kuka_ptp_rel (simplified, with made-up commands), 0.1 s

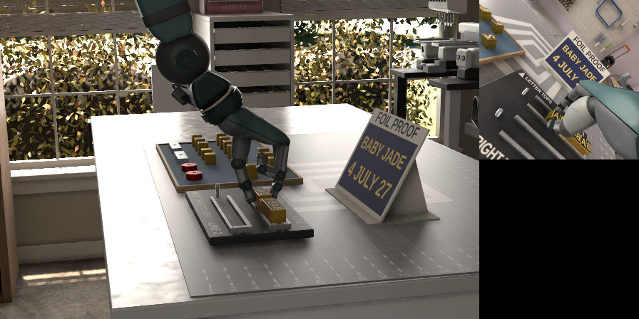R joints 89 76 85 -17 -3, 83 -607 41, -3 0 -100, 6 -100 0, 8, tips 16 31 124, 15 62 125, 7 45 62. Torso joints 969. Base. Camera -1042 -371 348, 96 -17 -22, -18 -98 -2

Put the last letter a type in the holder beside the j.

GRIP(12.4)
SET_thumb({thumb_x -0.1, thumb_y -2.8, thumb_z 0.0})
SET_index({index_x 0.0, index_y 2.3, index_z 0.0})
